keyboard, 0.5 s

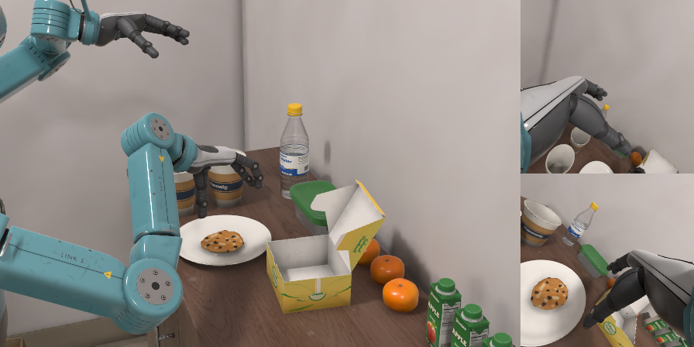R -67 652 1286, 26 96 13, 81 -29 51, 96, tips 15 -12 123, 21 103 125, 4 107 125. L -180 406 1448, 86 36 -36, -40 3 -92, 96, tips 15 12 123, 21 -106 124, 4 -106 125. Camera 799, 0 43 90, 100 1 0

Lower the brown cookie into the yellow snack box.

R> a14 f58 w48 k6 q14 j9
